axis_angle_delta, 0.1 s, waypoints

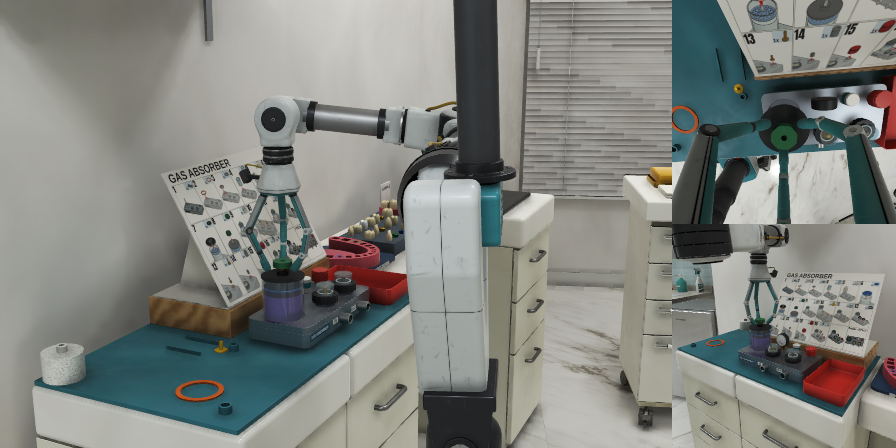R 394 -534 164, -1 0 -100, -77 -64 0, 46, tips 0 -29 199, 25 15 199, -26 14 200. Base. Camera -52 1100 665, 19 -95 -24, -98 -20 -1

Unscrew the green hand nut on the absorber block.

position: 0.0 0.0 0.0; rotation: 0.00 0.00 -1.00 20.7; thumb: 0.0 -0.1 0.0; index: -0.1 0.0 0.0; middle: 0.1 -0.1 0.0
base: 0.0 -0.1 0.0
